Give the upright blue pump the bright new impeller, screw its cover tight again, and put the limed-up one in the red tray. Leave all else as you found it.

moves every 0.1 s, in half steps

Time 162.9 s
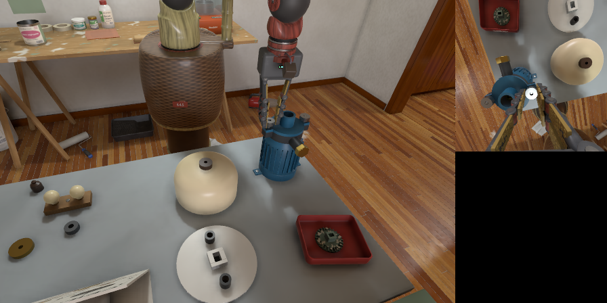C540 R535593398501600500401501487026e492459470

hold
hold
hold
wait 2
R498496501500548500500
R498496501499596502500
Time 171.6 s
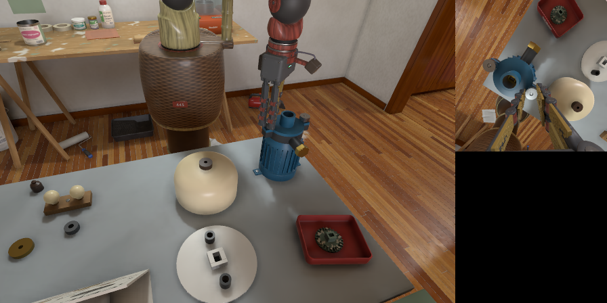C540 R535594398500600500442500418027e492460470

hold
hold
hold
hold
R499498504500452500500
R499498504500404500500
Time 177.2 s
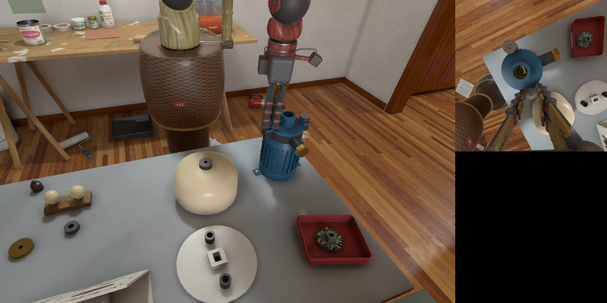C540 R535594397500600500496500400026e492460470

R499498502500590500508
R499498502500556500500
R499496502501502498500
R498496501501454498500
R497494503500412500500
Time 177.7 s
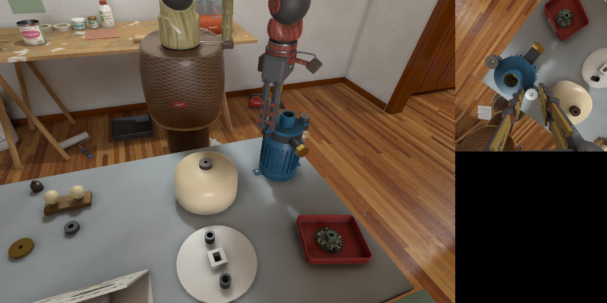C540 R535594397500600500458500409034e492460470

R497496503500388500500
R499496502498376499500
R498496501499374498500
R496496501500374500500
R494496498500374500500
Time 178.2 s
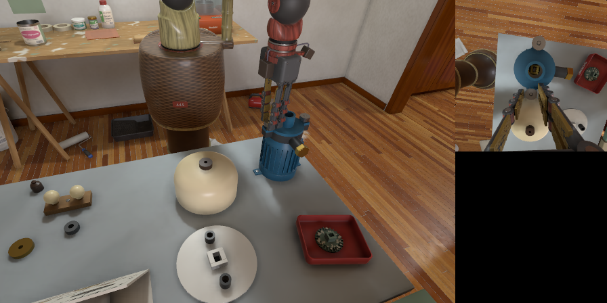C540 R535594398500600500549500413034e492460470

R497498497500374500500
R498496499501376498500
R499496504501374498500
R498496508498374499500
R497496512498374499500
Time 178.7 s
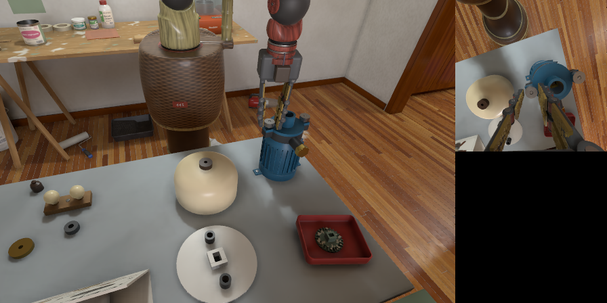C540 R535594397500600500600500506034e492460470

R495494509498374499500
R495496503500374500500
R496498499500374500500
R500496500501374498500
R502496501501374498500
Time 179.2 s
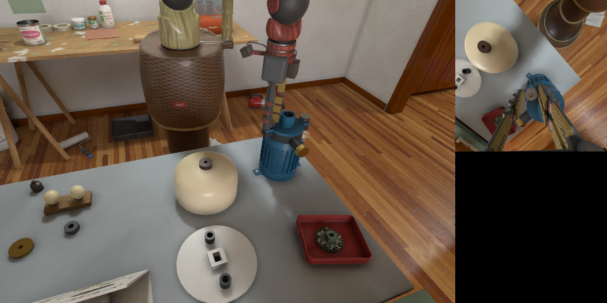C540 R534594398500600500528500596034e492460470

R501496502498374499500
R499498502498374499500
R499496502498374499500
R498496501500374500500
R498496501500374500500
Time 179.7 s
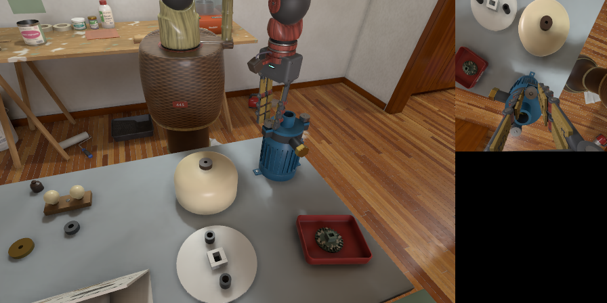C540 R535594398500600500426500567034e492460470

R498496501501378498489
R499496502501392498500
R498496501498412499500
R497496503498446499500
hold
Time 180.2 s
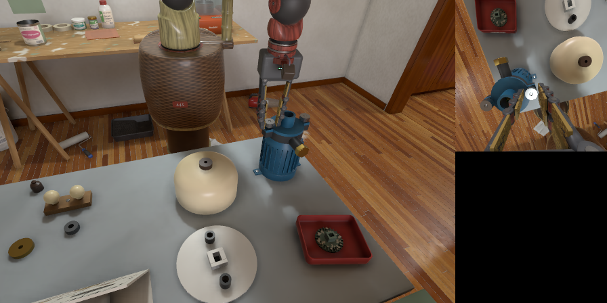C540 R535594397500600500400500491034e492460470

hold
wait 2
R498498501500500500496
hold
hold
R498498501500548500500
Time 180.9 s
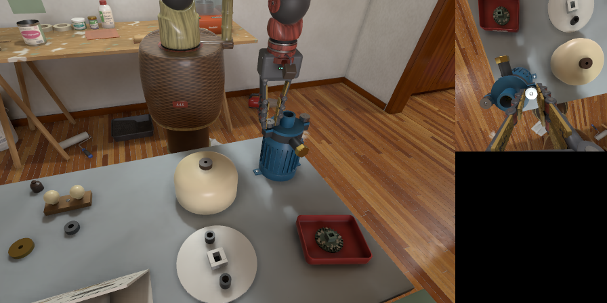C540 R535594398500600500401500487026e492460470

R498498501500598500500
R498498501500622500500
R498498501500622500500
R498498501502624501500
R497498503502624501500
